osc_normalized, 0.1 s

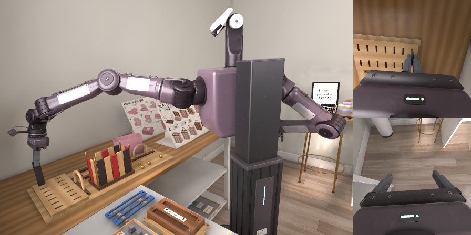R 323 -477 -5, 40 -55 -73, -81 -59 0, 110. L 259 857 133, -11 20 -97, 88 47 0, 5. Base. Camera -721 499 542, 92 -28 -27, -31 -95 -6

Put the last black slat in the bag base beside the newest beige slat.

[0.000, 0.000, 0.000, 0.000, 0.000, 0.000, -1.00, 0.000, -0.004, 0.094, 0.000, 0.000, 0.000, 1.00, 0.000, 0.000, 0.000]
